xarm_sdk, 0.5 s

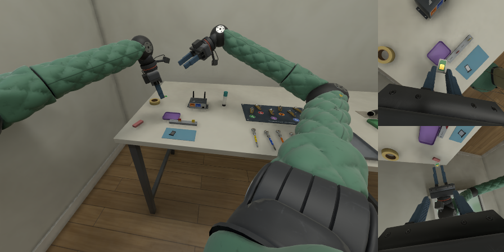R 638 -563 271, 32 81 -50, -93 37 0, 58. L 682 -450 142, -12 -23 -97, -91 41 2, 23. Camera 122 -73 425, 57 -58 -58, -71 -70 0
right.set_servo_cartesian([637.9, -562.9, 271.2, 179.6, 60.2, -111.9])
right.set_gripper_position(446)
left.set_servo_cartesian([681.7, -450.4, 142.2, 179.0, -14.9, -113.9])
left.set_gripper_position(181)

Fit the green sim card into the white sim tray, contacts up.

right.set_servo_cartesian([637.2, -569.3, 274.3, 179.4, 60.3, -112.1])
right.set_gripper_position(470)
left.set_servo_cartesian([677.0, -493.0, 73.7, 179.8, -15.3, -114.1])
left.set_gripper_position(160)
